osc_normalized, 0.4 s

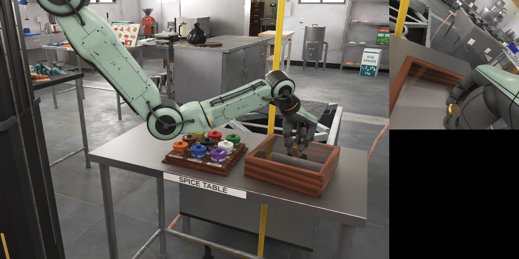R 737 118 96, 0 0 -100, 87 49 0, 18, tips 20 36 148, 31 72 150, 8 74 149, -13 50 69. Base. Camera 331 -898 558, 7 93 -36, 100 -7 0

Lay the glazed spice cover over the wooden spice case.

[-0.069, 0.032, 0.350, 0.000, 0.003, 0.013, 0.95, 0.000, 0.000, 0.000, 0.000, 0.000, 0.000, 0.000, 0.000, 0.000, 0.000, 0.012, -0.003, 0.000, 0.000, 0.000]
